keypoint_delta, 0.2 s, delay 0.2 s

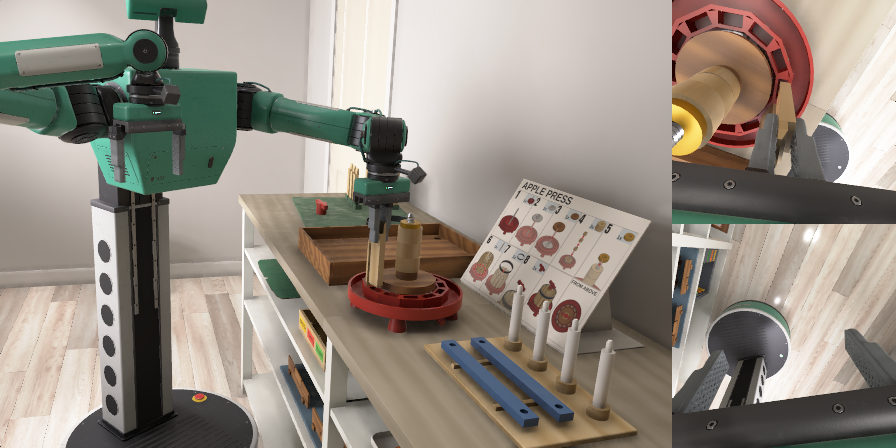R -324 209 1100, 0 100 0, -64 0 -77, 110. L 105 348 1236, 0 100 0, -85 0 -53, 13. Base. Camera 530, 1 26 97, 100 -5 0

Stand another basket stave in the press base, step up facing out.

R500500500 L502500503510500507488500493 B500500500
